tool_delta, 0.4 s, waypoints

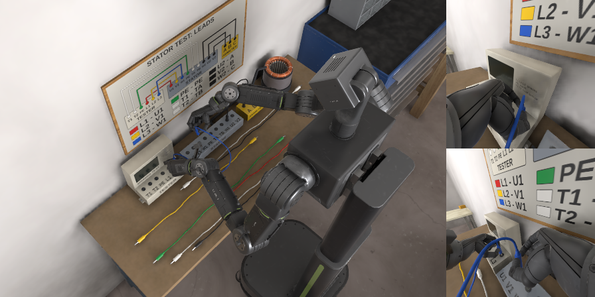R -94 1391 937, -18 70 -69, -97 0 26, 2, tips 18 28 91, 15 47 91, 6 38 53, -8 36 47, -19 35 43. L -182 1459 856, -20 70 69, 96 0 28, 2, tips 14 -28 90, 15 -48 92, 5 -38 53, -9 -36 47, -18 -35 43. Base. Camera 2383, 0 85 53, 100 -1 0

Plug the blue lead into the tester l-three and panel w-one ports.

R500500500500500500498t499514492i502489494m500500500r500500500l500500500 L497503505500500500498t503476484i505522482m500500500r500500500l501501501 B500500500
